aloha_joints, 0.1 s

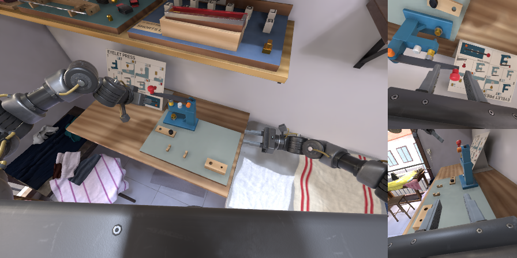R joints 33 52 -70 79 -13 45 -143, 495 -233 968, 26 95 -17, 96 -27 0, 45. L joints 61 45 -63 110 -67 -41 118, 601 249 1088, 60 -16 -79, 27 96 0, 48. Torso joints 918. Base. Head 2 57. Camera 120 2 1600, 54 2 -84, 3 -100 0
[1.064, 0.792, -1.107, 1.919, -1.170, -0.718, 2.068, 0.44, 0.571, 0.900, -1.221, 1.383, -0.228, 0.785, -2.493, 0.41, 0.918, 0.000, 0.000, 0.000, 0.035, 0.995]

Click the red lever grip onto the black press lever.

done
